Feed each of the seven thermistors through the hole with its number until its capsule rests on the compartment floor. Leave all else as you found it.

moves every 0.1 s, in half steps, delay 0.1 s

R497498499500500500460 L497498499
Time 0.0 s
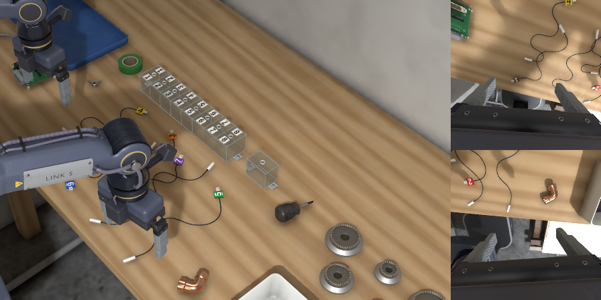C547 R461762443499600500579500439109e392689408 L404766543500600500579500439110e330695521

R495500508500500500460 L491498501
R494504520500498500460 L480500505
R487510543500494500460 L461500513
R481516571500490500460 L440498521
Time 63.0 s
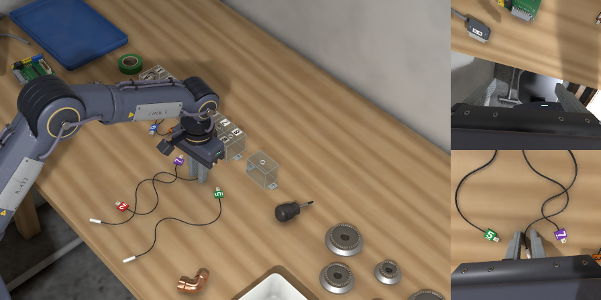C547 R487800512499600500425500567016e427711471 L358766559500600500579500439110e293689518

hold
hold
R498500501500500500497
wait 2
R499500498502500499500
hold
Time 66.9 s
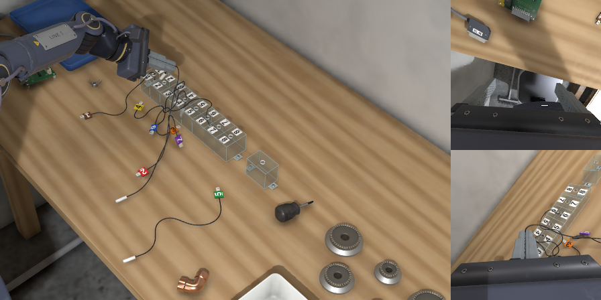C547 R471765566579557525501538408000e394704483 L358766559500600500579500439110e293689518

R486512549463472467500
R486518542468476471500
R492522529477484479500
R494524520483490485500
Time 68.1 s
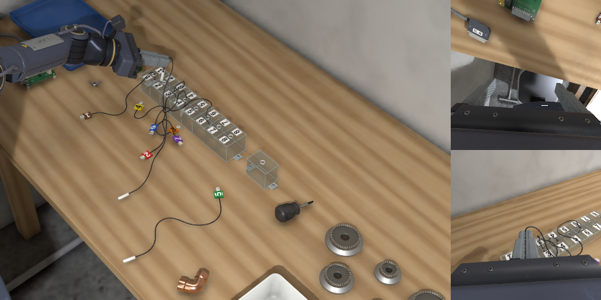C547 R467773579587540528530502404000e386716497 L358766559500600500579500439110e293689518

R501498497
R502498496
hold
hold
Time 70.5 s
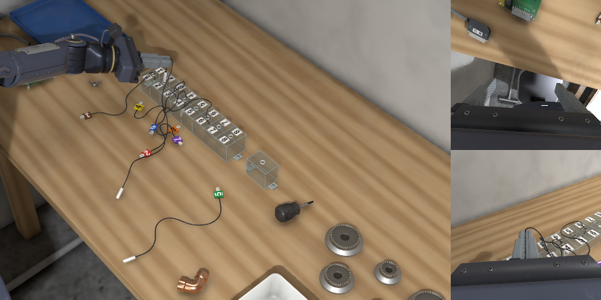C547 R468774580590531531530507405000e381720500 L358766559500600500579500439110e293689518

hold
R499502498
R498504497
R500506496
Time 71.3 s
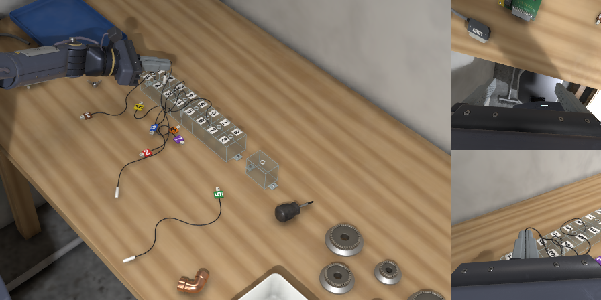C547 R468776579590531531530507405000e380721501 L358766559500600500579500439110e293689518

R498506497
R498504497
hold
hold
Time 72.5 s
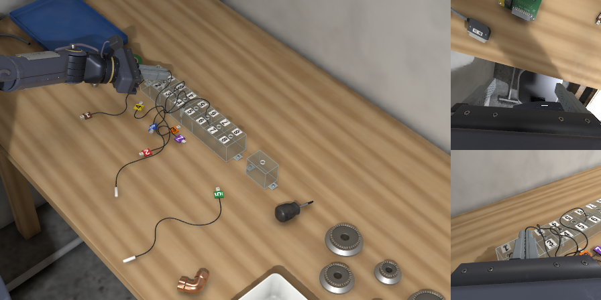C547 R467783578588536530530507405000e380722502 L358766559500600500579500439110e293689518

R501508497498500508500
hold
hold
hold
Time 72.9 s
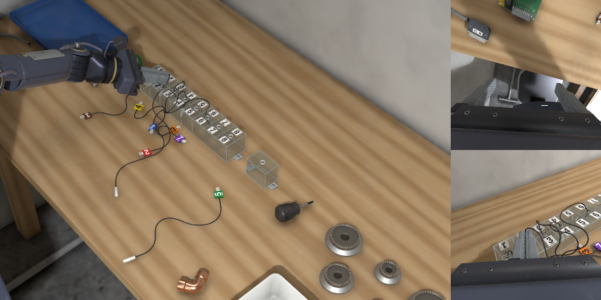C547 R467785578586541529529507405000e384721501 L358766559500600500579500439110e293689518

hold
R499498498
hold
hold
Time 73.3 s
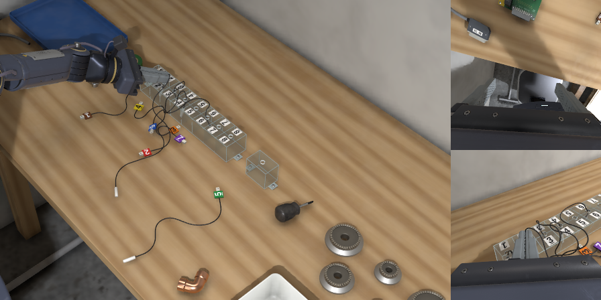C547 R467785578586541529529507405000e384721501 L358766559500600500579500439110e293689518

hold
hold
hold
R501498497500500500515
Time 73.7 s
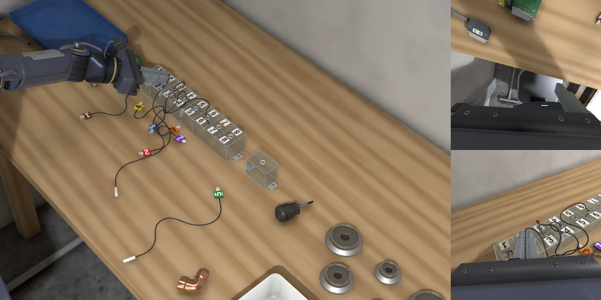C547 R467785578586541529529507405000e384721501 L358766559500600500579500439110e293689518

hold
hold
hold
R499498498
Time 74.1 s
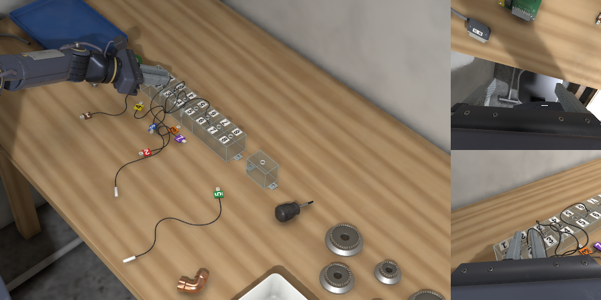C547 R467785578586541529529507405015e384721501 L358766559500600500579500439110e293689518

R495496496499500503500
R487492494496500509500
R474484485490498522500
R465478477486496535500
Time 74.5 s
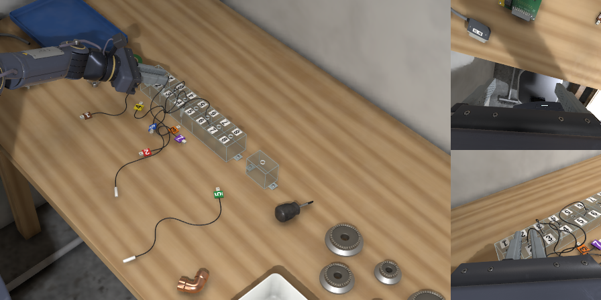C547 R465784577584546528529506404015e385719500 L358766559500600500579500439110e293689518

R464472457473490543500
R465472437461482548500
R471474419456472546500
R472478409455462545500
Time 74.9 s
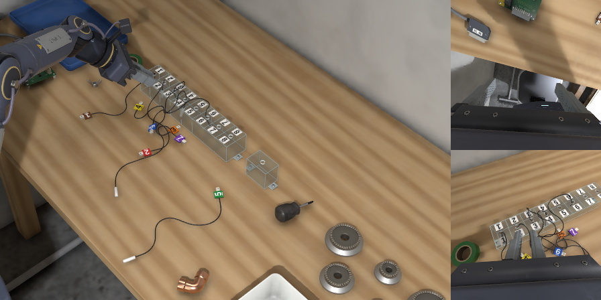C547 R458779568564574522537496407015e397708487 L358766559500600500579500439110e293689518

R471488400456454539500
R469498397457448534500
R469506397464444529500
R469512394468440527500
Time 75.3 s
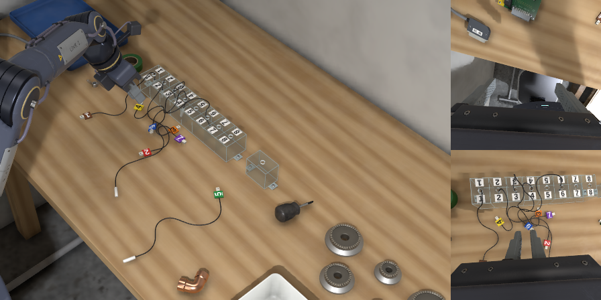C547 R452777548536592513569483429015e410700469 L358766559500600500579500439110e293689518

R471518398472442527500
R472524402476444526500
R475534412480450524500
R479544426485460521500
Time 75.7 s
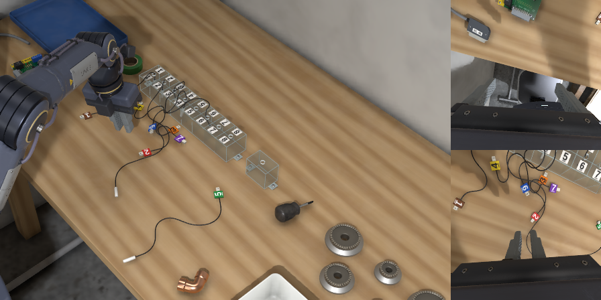C547 R446781527514599506594489466015e416697454 L358766559500600500579500439110e293689518

R484546444490470518500
R487542461494480513500
R490534473496488509500
R495522484499494506500
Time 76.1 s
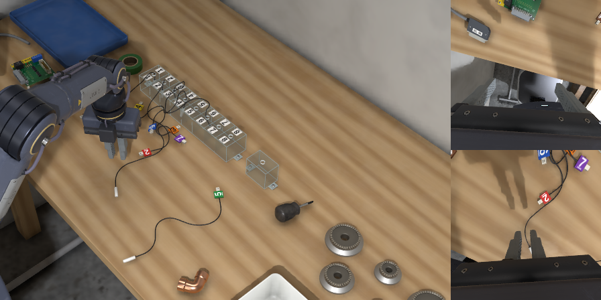C547 R443790516502600500599499486015e420697449 L358766559500600500579500439110e293689518

R497510492499496503500
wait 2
R499498498
hold
R499506494
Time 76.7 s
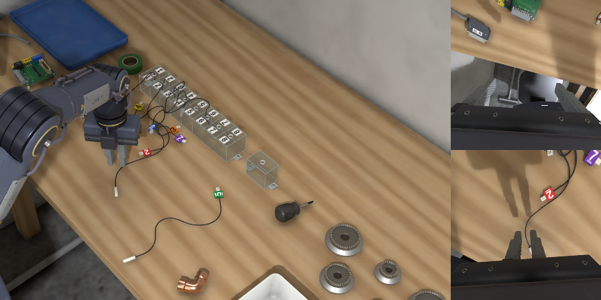C547 R443792515500600500599500489015e421698449 L358766559500600500579500439110e293689518

R496514490
R496526486500498500500
R498534485500496500500
R497532488
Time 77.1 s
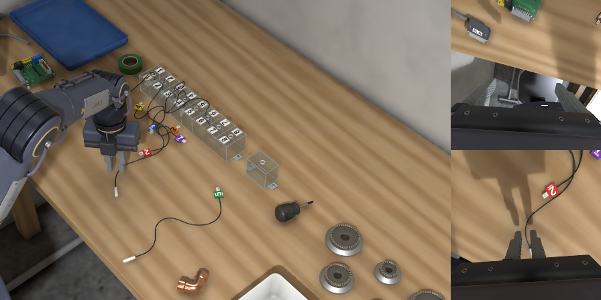C547 R442797513500600500599500490015e421698448 L358766559500600500579500439110e293689518

R499522494
hold
R499502498
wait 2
R499502498500500500497
hold
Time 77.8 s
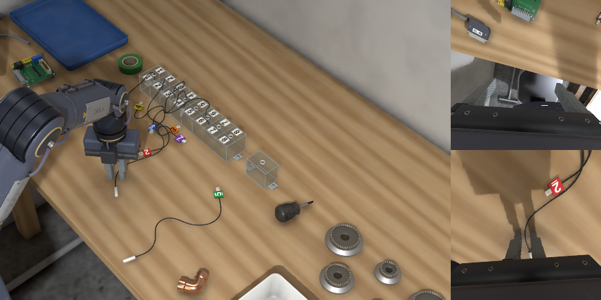C547 R442800512500600500600500491015e423699449 L358766559500600500579500439110e293689518

hold
hold
R499502498500500500497
hold
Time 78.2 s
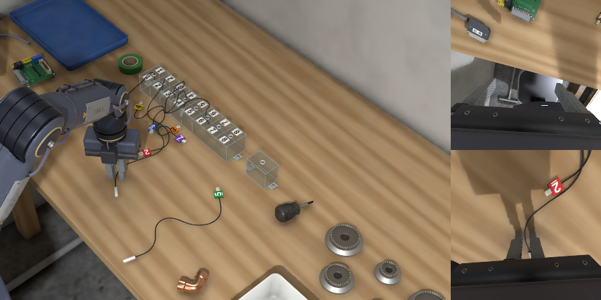C547 R442800512500600500600500491009e422699449 L358766559500600500579500439110e293689518

R497502499500500500497
hold
R499502498500500500497
hold
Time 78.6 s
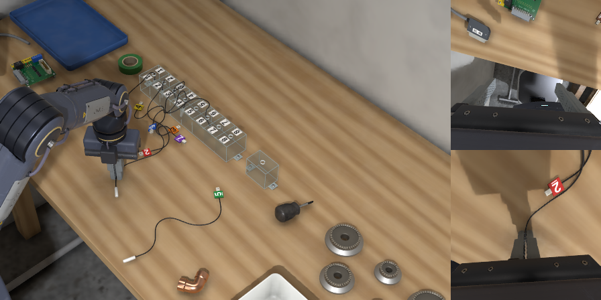C547 R442800512500600500600500491000e422699449 L358766559500600500579500439110e293689518

R502498499502500499500
R503488501506502499500
R506472501511502495500
R509448504519502493500
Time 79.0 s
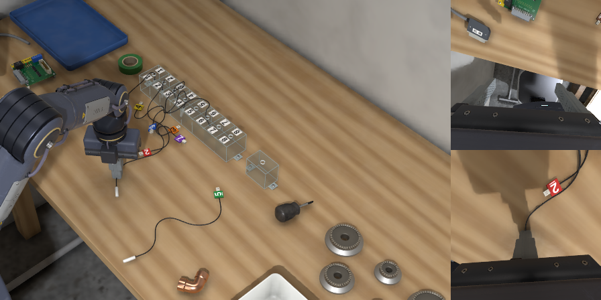C547 R443799512501600502599500490000e422698449 L358766559500600500579500439110e293689518

R514430508524504490500
R522420512530506488500
R532420518535508488500
R547424523539510487500
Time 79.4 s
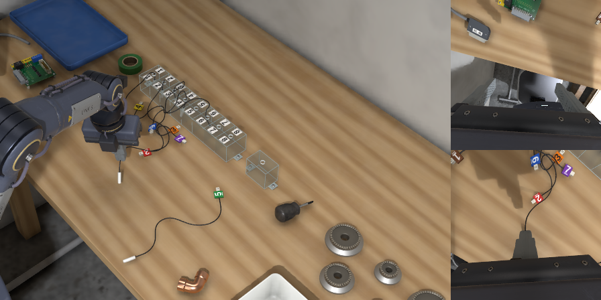C547 R447785515508597521599494486000e417694438 L358766559500600500579500439110e293689518

R561432530541510486500
R575446538542512488500
R585460546543514490500
R589470548542514492500
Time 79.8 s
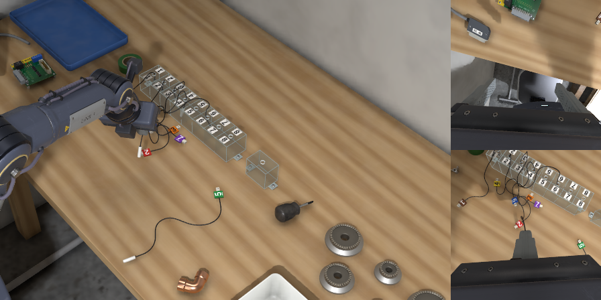C547 R461772522519586547597492476000e414692430 L358766559500600500579500439110e293689518

R589472548542512492500
R591472547543512494500
R588476546542510495500
R581484544539508495500
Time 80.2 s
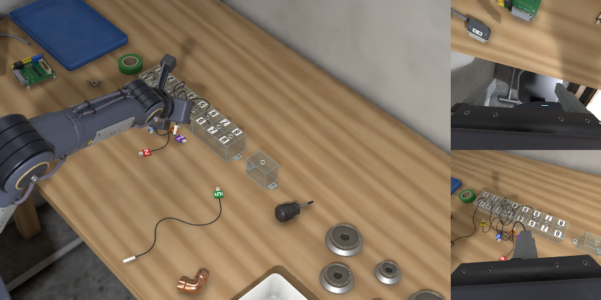C547 R480766533528567569594497465000e422696431 L358766559500600500579500439110e293689518

R573494537535508495500
R562506532531508497500
R547516527527504497500
R532522518520502497500
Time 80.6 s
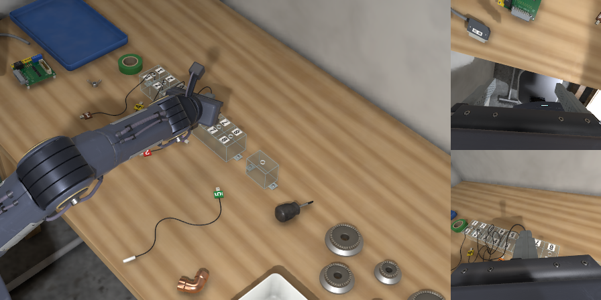C547 R495766541533548581592504460000e436706431 L358766559500600500579500439110e293689518

R521522511513502499500
R509514506
R505510504504500500500
hold
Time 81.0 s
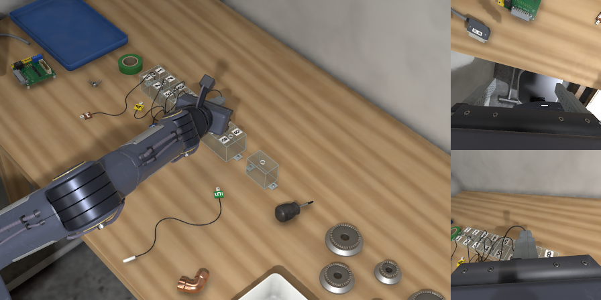C547 R499771543534541584591506460000e446716428 L358766559500600500579500439110e293689518

hold
hold
hold
hold
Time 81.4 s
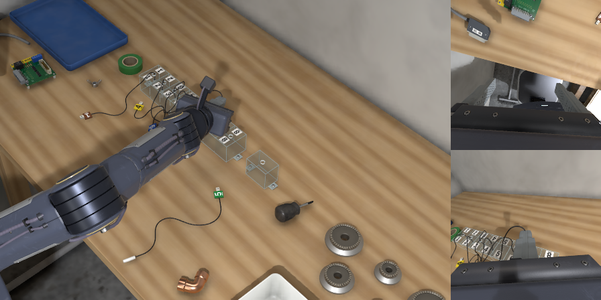C547 R499771543534541585591507460000e447718428 L358766559500600500579500439110e293689518

hold
R496500500
hold
hold
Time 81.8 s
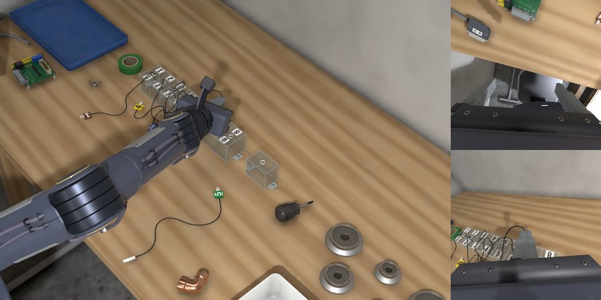C547 R499771543534541585591507460000e447718428 L358766559500600500579500439110e293689518

hold
hold
hold
hold
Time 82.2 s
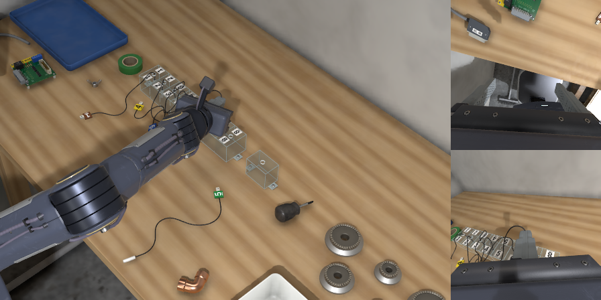C547 R499771543534541585591507460000e447718428 L358766559500600500579500439110e293689518

hold
hold
R502498499501500497500
R503500498500500493500
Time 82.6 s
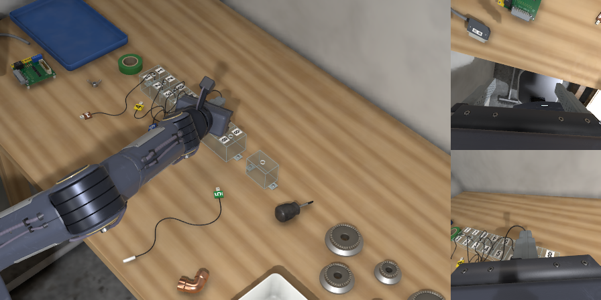C547 R499771543534541585591507460000e447718428 L358766559500600500579500439110e293689518

R508504497501500487500
R511504498502500485500
R509502499501500487500
R506500499502500492500
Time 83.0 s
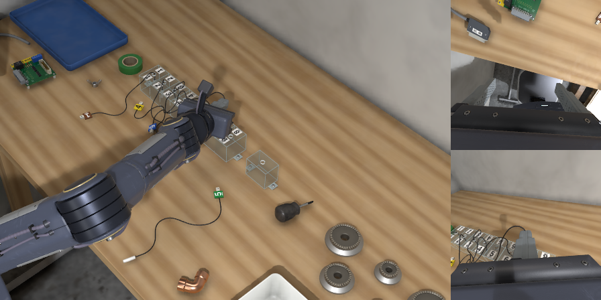C547 R501772543538537585592499460000e449721426 L358766559500600500579500439110e293689518

hold
R499498498
hold
hold
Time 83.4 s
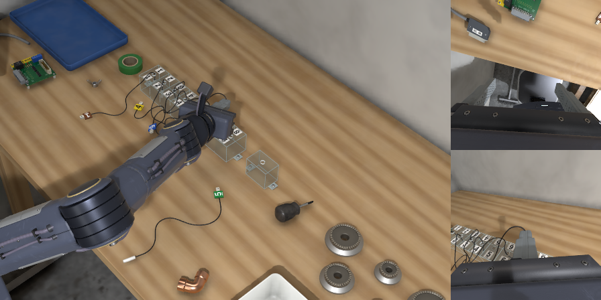C547 R502772543538535585592497460000e450723425 L358766559500600500579500439110e293689518

hold
hold
hold
hold
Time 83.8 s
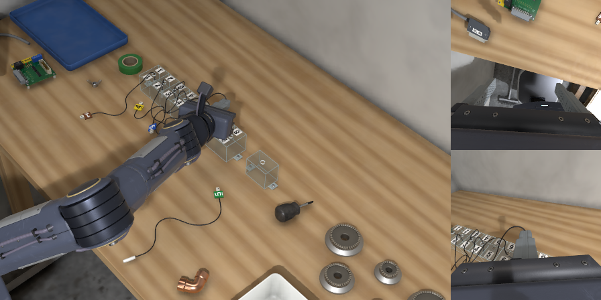C547 R502773543538535585592497460000e450723425 L358766559500600500579500439110e293689518

hold
R500500500
R500502500
R498504501
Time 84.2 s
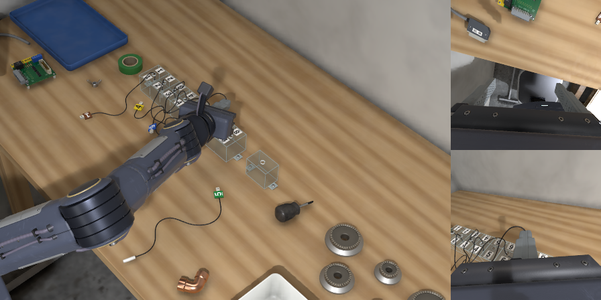C547 R502773543538535585592497460000e450723425 L358766559500600500579500439110e293689518

R497504499
R496504498
R496504498
R496504500
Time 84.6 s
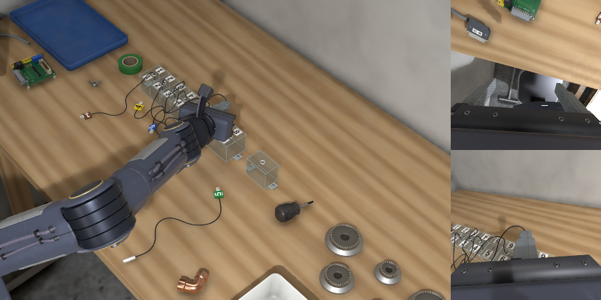C547 R502774543538535585592497460000e451724425 L358766559500600500579500439110e293689518

R496506500
R494506499
R496506498
hold
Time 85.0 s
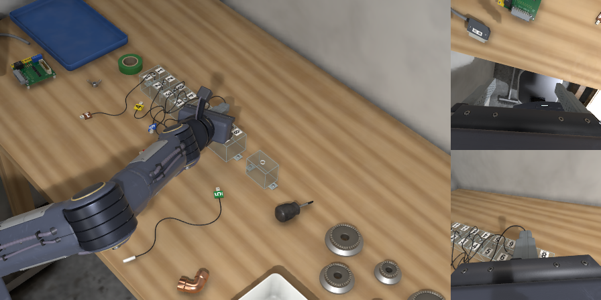C547 R501776543538535585592497460000e452725425 L358766559500600500579500439110e293689518

R497500499
hold
hold
R496504500
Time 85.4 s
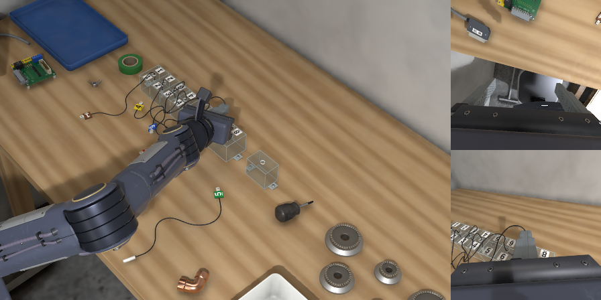C547 R501776543538535585592497460000e452726425 L358766559500600500579500439110e293689518

R493510500
R489518497497500499500
R490522495496502500500
R491524496495502503500
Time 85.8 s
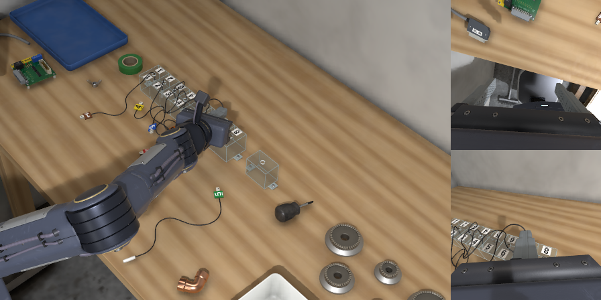C547 R500779543538536585592497460000e452726425 L358766559500600500579500439110e293689518

R493526497495500503500
R494520499494500501500
R496514498
R497502499498500501500
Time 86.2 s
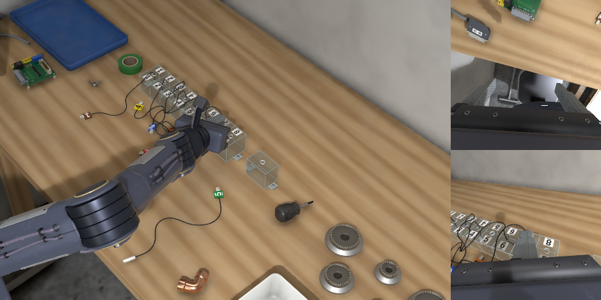C547 R499784542538540583591496459000e452726427 L358766559500600500579500439110e293689518

R499500498
hold
hold
hold
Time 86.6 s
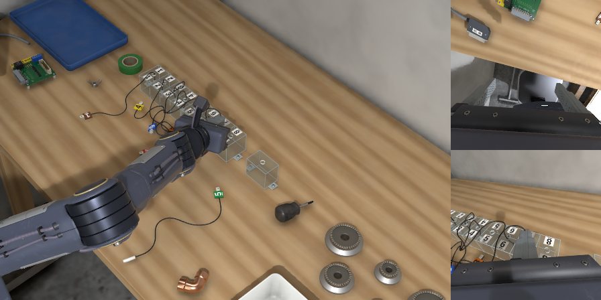C547 R499785542538541583591497460000e452726428 L358766559500600500579500439110e293689518

hold
hold
hold
hold
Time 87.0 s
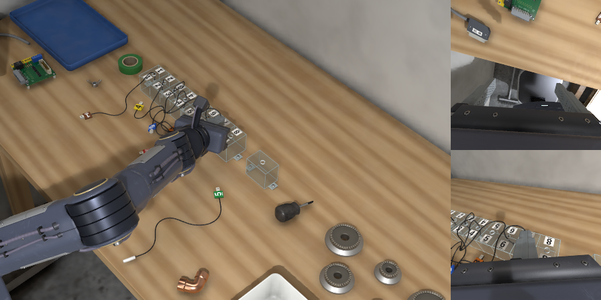C547 R499785542538541583591497460000e452726428 L358766559500600500579500439110e293689518

R497498499500500500516
hold
hold
hold
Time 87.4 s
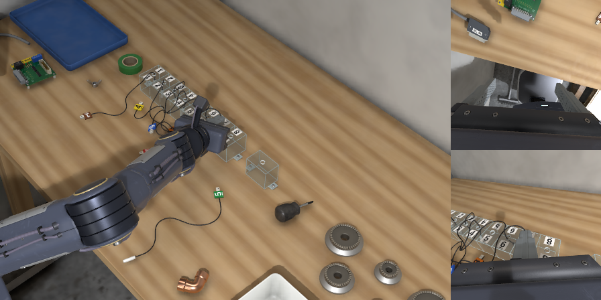C547 R499785542538541583591497460000e452726428 L358766559500600500579500439110e293689518

hold
hold
R498496497498498501500
R495494492496492505500
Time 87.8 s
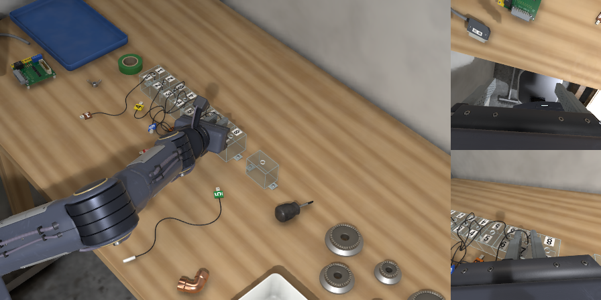C547 R499785542538541583591497460015e452726428 L358766559500600500579500439110e293689518

R491488482491484513500
R484482467483472522500
R475474449473468529500
R464470428455480530500e444426516
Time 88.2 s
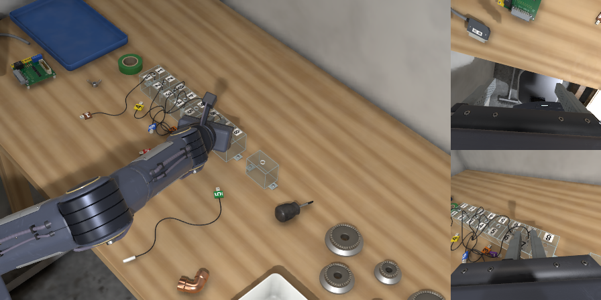C547 R497782537521552583596505473015e450722426 L358766559500600500579500439110e293689518

R456466410440496528500e426412529
R453470398437508523500
R453484390443514519500
R453498390453516515500
